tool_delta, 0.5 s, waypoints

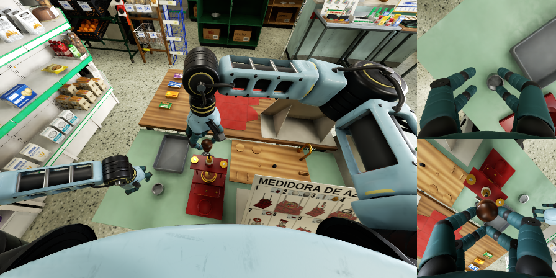R -13 369 241, 0 100 -1, -87 0 -49, 28, tips 19 -21 130, 19 23 131, -19 5 126, -19 -5 125. L -298 600 177, -15 98 14, 69 0 72, 36, tips 19 26 131, 19 -26 131, -19 -26 131, -19 26 131. Base. Camera 730, 0 84 55, 100 0 0

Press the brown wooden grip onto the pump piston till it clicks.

R514498516499498500485t500521492i500464482m500485492r500515492 L500500500500500500501t500500500i500501500m500500500r500500500 B500500500
